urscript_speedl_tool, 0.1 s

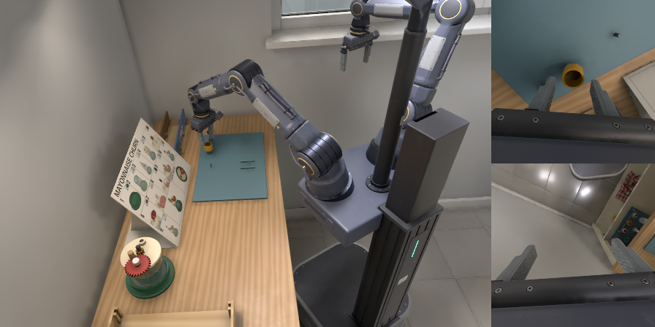R 395 664 1363, 0 100 0, -87 0 -50, 110. L -229 913 1245, 0 100 0, -59 0 -80, 50. Base. Camera 1001, -4 65 76, 100 7 0

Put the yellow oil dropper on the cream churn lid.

speedl(in_tool([0.000, 0.000, 0.000, 0.00, 0.00, 0.00]), a=5) # right
rq_move(0) # right
speedl(in_tool([0.000, 0.000, 0.096, 0.03, -0.02, 0.00]), a=5) # left
rq_move(138) # left
set_base([0.000, 0.000, 0.00])
